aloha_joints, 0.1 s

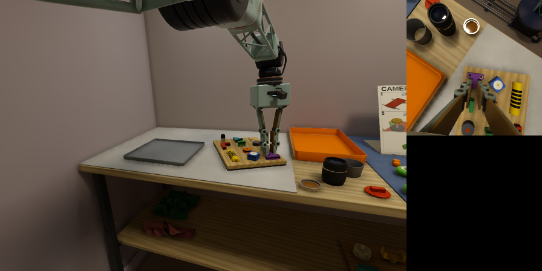R joints 11 78 27 -4 79 144, 1090 -230 45, -9 -5 -99, -43 90 0, 14. Torso joints 144. Base. Camera 323 -232 327, 91 31 -29, 32 -95 -4
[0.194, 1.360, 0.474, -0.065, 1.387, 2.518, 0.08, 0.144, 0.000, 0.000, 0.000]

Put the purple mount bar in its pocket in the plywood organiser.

[0.195, 1.367, 0.456, -0.058, 1.402, 2.513, 0.16, 0.144, 0.000, 0.000, 0.000]
